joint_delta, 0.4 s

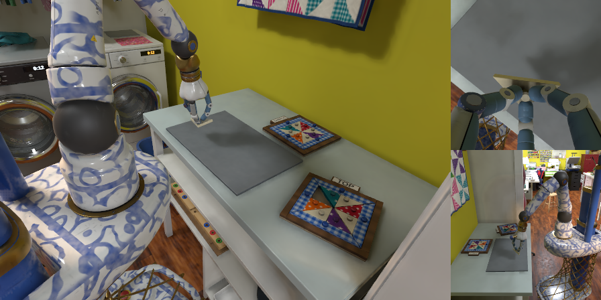R joints -46 22 -41 125 23 29 82, 460 54 92, 19 -4 -98, -5 -100 3, 9, tips 0 -13 147, 11 6 146, -10 6 146. Torso joints 505. Base. Camera -168 -445 520, 70 43 -57, 55 -83 4

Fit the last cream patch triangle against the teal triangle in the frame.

R521460403618490314538491t500506497i494495496m505496497
